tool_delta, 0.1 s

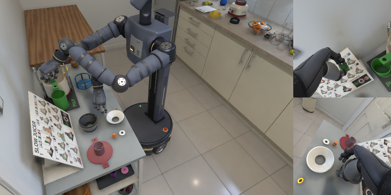R -228 865 785, 0 100 1, 21 1 -98, 29, tips 15 24 124, 24 69 125, 6 69 125, -10 40 66, -22 39 60. L -482 651 790, -8 100 -4, 91 9 41, 8, tips 15 -34 124, 24 -57 125, 6 -58 124, -11 -43 56, -22 -42 51. Base. Camera 1718, 3 69 72, 100 -4 0

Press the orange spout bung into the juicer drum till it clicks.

R515550514499499501501t500500500i500500500m500500500r500501499l500500500 L500500500500500500492t502485495i498510496m500506498r500500500l501501500 B500500500
